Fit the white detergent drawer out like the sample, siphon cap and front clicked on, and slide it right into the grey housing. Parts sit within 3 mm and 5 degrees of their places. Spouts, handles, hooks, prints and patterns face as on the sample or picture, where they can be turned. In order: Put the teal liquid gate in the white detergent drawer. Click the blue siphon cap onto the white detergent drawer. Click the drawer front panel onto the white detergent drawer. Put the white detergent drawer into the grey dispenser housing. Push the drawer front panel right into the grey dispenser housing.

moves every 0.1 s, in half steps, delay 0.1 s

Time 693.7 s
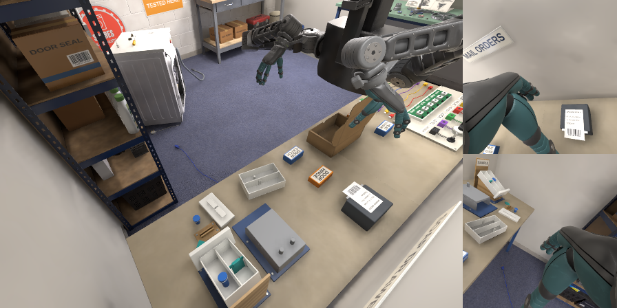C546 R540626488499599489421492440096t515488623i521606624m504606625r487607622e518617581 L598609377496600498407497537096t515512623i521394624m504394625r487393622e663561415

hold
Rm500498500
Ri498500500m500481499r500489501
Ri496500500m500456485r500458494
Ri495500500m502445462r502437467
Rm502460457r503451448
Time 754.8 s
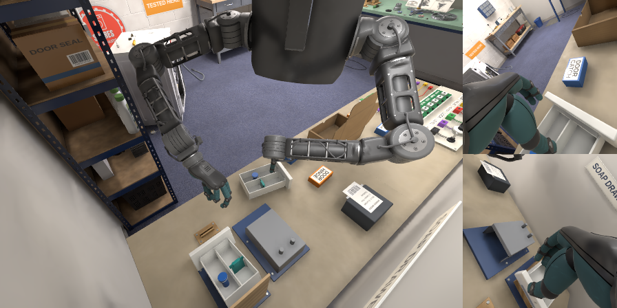C546 R483650345501595470587485453040t515520625i524574626m506574625r490540566e421581445 L531675406497600502504502400074t515498624i524409625m506409625r490459566e616613363

L478514504499446496500
L485510505499458498500
L490506501499474498500
L494504500500488500500
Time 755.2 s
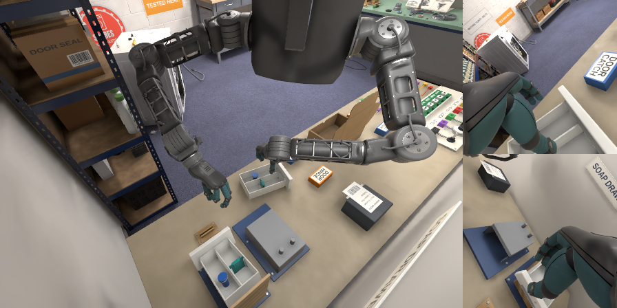C546 R483650345501595470587485453040t515520625i524574626m506574625r490540566e421581445 L528677406500600501534501406074t515498624i524409625m506409625r490459566e620615365

L496502501500496500500
hold
hold
L502508499t500498500i500501500m500501500
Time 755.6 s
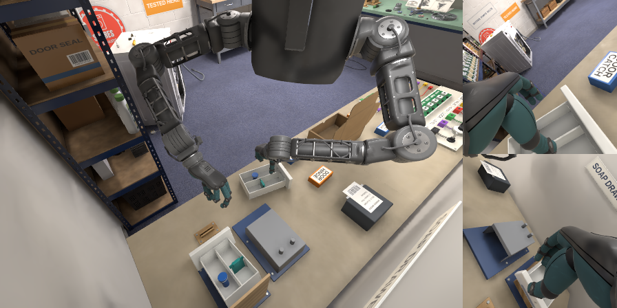C546 R483650345501595470587485453040t515520625i524574626m506574625r490540566e421581445 L527677406500600501536501407074t515498624i524409625m506409625r490459566e620615365

L499518498
L500532500498500501500
L500540500e495508506
L500542500
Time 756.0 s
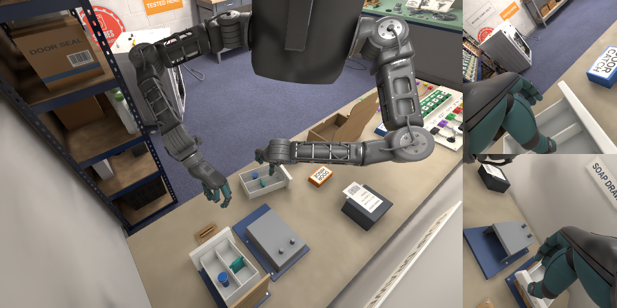C546 R483650345501595470587485453040t515520625i524574626m506574625r490540566e421581445 L527683406499600500536500407072t515496624i524409625m506410625r490459566e619617366

L499538498
L500526500
L500516500t500493500i500508500m500506500
L500510500t500487500i500514500m500512500
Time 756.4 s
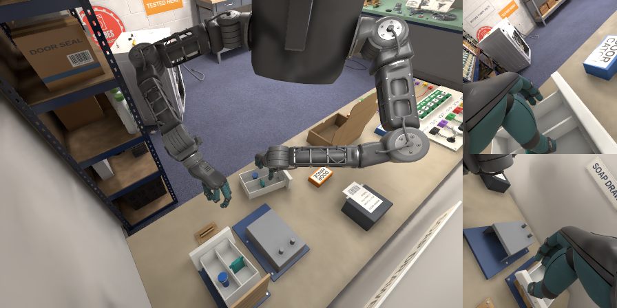C546 R483650345501595470587485453040t515520625i524574626m506574625r490540566e421581445 L527689406499600500536500407069t515495624i524412625m506411625r490459566e618619367

Lt500488500m500512500
Lt500495500i500502500m500502500
Lt501483498i499507500m500504499r500500498
Lt502469494i498513498m500511497r500500497
L500500500t503464491i498518497m500516496
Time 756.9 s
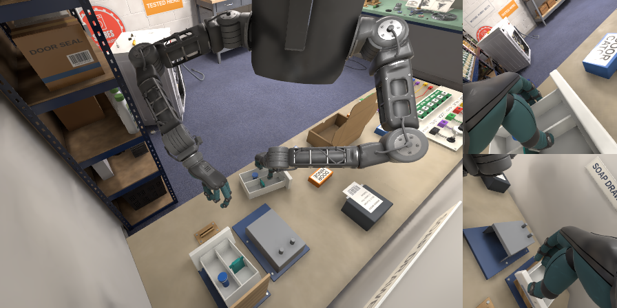C546 R483650345501595470587485453040t515520625i524574626m506574625r490540566e421581445 L527690406499600500536500407052t515486624i524419625m506419625r490459564e618619368

Lt503466491i498519497r500500497
Lt504463490i498522496m499519495r500500497
hold
Lt503466491i499521497m500518496r500499497
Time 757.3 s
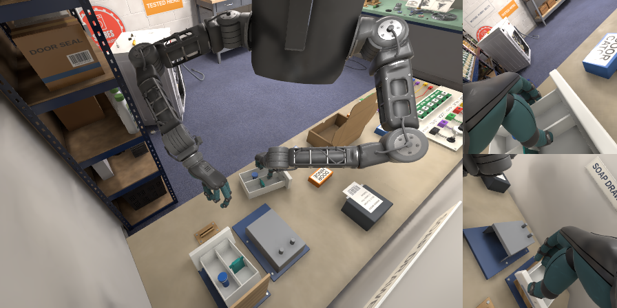C546 R483650345501595470587485453040t515520625i524574626m506574625r490540566e421581445 L527690406499600500536500407050t515485624i523420625m506420625r490459560e618619368

Lt503469492i499518497m500515496
Lt502472494i499516498m500513497r500499497
Lt502476495i499513498m500511497
L500494500t502478496m500511498r500499498
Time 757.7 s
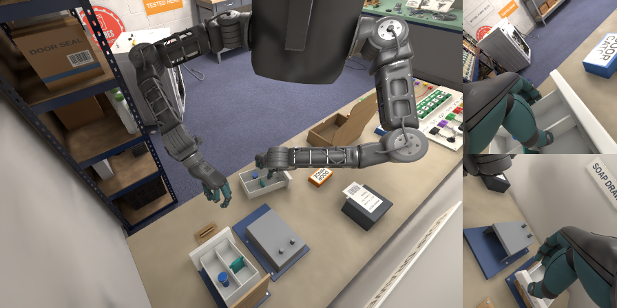C546 R483650345501595470587485453040t515520625i524574626m506574625r490540566e421581445 L527690406499600500536500407051t515486624i524420625m506420625r490458557e618619368

L500484500t502479496m500510498
L497472497500496500500
L491468492500488500500t502478496
L483470486500478500500t502474495i499514498m499512497
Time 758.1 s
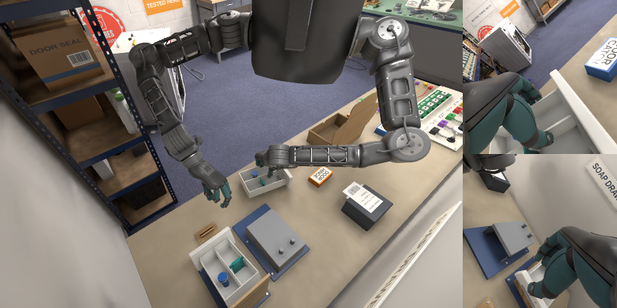C546 R483650345501595470587485453040t515520625i524574626m506574625r490540566e421581445 L526685406499600500540500408051t515486624i524420625m507420625r490457556e619617367

L475476480500470500500t502471494i499515498m499513497
L470482477500464500500i498516498
L468486478500462500500
L470490477500460500500
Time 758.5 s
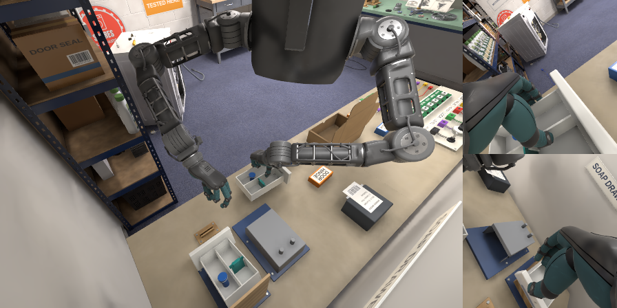C546 R483650345501595470587485453040t515520625i524574626m506574625r490540566e421581445 L521681401500600500561500421051t515486624i524420626m506420625r490457556e621617367

L470492476498460501500
L470492476498460501500
L468492476500460500500e498502501
L468494476501460502500
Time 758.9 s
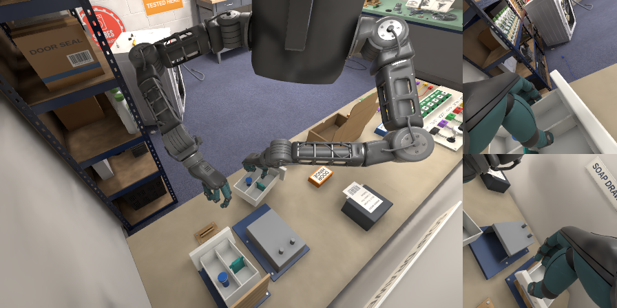C546 R483650345501595470587485453040t515520625i524574626m506574625r490540566e421581445 L514680396500600500581500442051t515486624i523420626m506420625r490457556e621618367

R500500500 L468496476501460502500
L470498476500460500500
L470498477500460500500
L470498476498460501500
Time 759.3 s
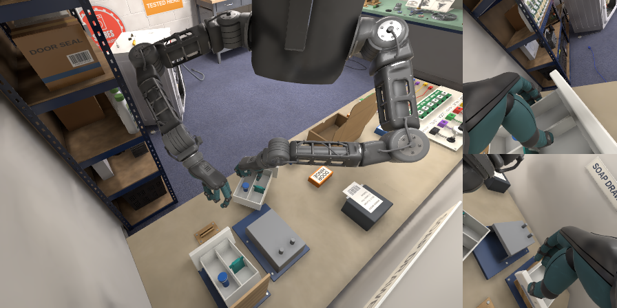C546 R483650345501595470587485453040t515520625i524574626m506574625r490540566e421581445 L508679391499600501595501468051t515486624i523420626m506420625r490457556e619621369

L468500476498460501500
L468502476500460500500
L468504478500460500500
L470504477500460500500t502472494i499515497m500512497
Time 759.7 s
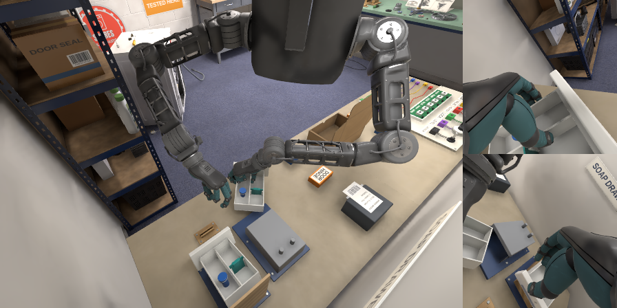C546 R483650345501595470587485453040t515520625i524574626m506574625r490540566e421581445 L501680386499600500600501497051t515486624i523420626m506420625r490457556e616626374

L470506477500460500500
L468506476499460498500
L468508476498460499500
L468508478498462501500
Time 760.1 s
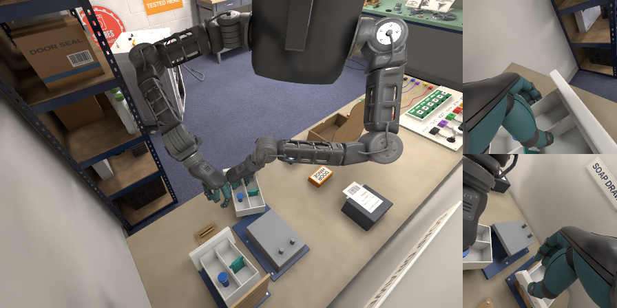C546 R483650345501595470587485453040t515520625i524574626m506574625r490540566e421581445 L494682381500600500597500526051t515486624i524420625m506420625r490457556e609631379

L470510477500462500500e465516523
L470512477500462500500e461512522
L472510477498464501500
L478508483498472501500
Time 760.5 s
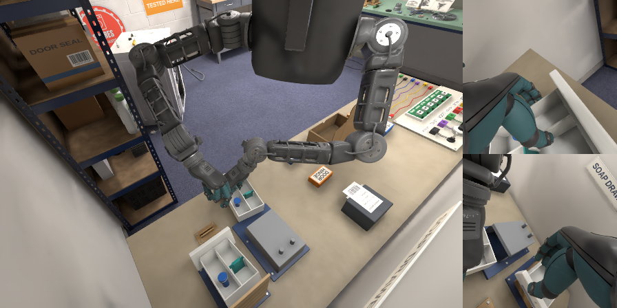C546 R483650345501595470587485453040t515520625i524574626m506574625r490540566e421581445 L488684376500600500586500552051t515486624i524420625m506420625r490457556e602634384

L486506489500482500500
L494502495500492500500
hold
hold
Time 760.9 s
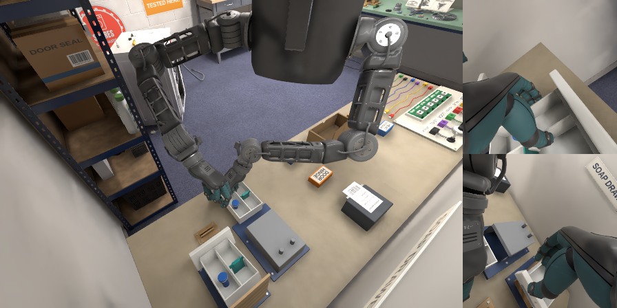C546 R483650345501595470587485453040t515520625i524574626m506574625r490540566e421581445 L487685374499600500581500559051t515486624i524420625m506420625r490457556e599635386

L501500498499500498500
L503500491501498498500
L508502483501498498500
L513506480501498498500
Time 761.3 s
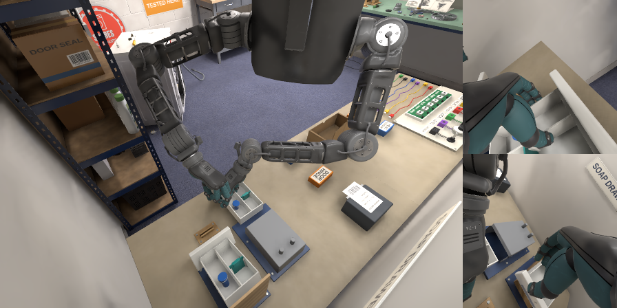C546 R483650345501595470587485453040t515520625i524574626m506574625r490540566e421581445 L487685373501600501580499559051t515486624i524420625m506420625r490457556e599635386

L516506476
L516506476
L516504476
L516502476
